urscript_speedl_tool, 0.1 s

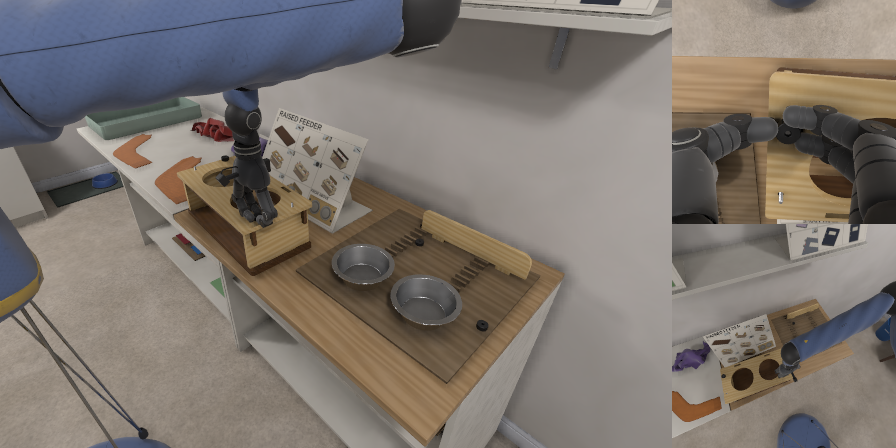R -196 530 805, 0 100 0, -66 0 75, 10, tips 0 -17 158, 15 8 157, -15 22 160. Base. Camera 685, 0 56 83, 100 0 0

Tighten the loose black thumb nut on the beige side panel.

speedl(in_tool([0.000, 0.000, 0.000, 0.00, 0.00, 0.00]), a=5)
rq_move(224)
set_thumb([0.000, -0.035, 0.010])
set_index([0.000, 0.051, 0.003])
set_middle([0.000, 0.036, -0.001])
set_base([0.000, 0.000, 0.00])
